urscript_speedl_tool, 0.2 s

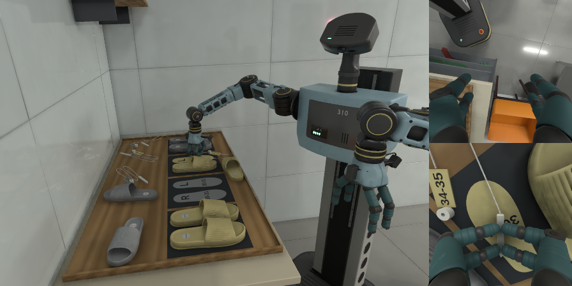R -105 583 1299, 0 100 0, -37 0 -93, 1, tips 19 -8 108, 19 9 108, -19 9 108, -19 -8 108. L 325 398 558, 0 100 0, 32 0 -95, 96, tips 19 56 131, 19 -56 131, -19 -57 131, -19 56 131. Base. Camera 599, -1 37 93, 100 3 0

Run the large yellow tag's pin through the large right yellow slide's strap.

speedl(in_tool([-0.003, 0.003, 0.035, 0.00, 0.00, 0.00]), a=5) # right
rq_move(255) # right
set_thumb([0.000, 0.000, 0.000]) # right
set_index([0.000, 0.000, 0.000]) # right
set_middle([0.000, 0.000, 0.000]) # right
set_ring([0.000, 0.000, 0.000]) # right
speedl(in_tool([0.001, -0.001, -0.001, 0.00, 0.00, 0.00]), a=5) # left
rq_move(36) # left
set_thumb([0.000, 0.000, 0.000]) # left
set_index([0.000, 0.000, 0.000]) # left
set_middle([0.000, 0.000, 0.000]) # left
set_ring([0.000, 0.000, 0.000]) # left
set_base([0.000, 0.000, 0.00])
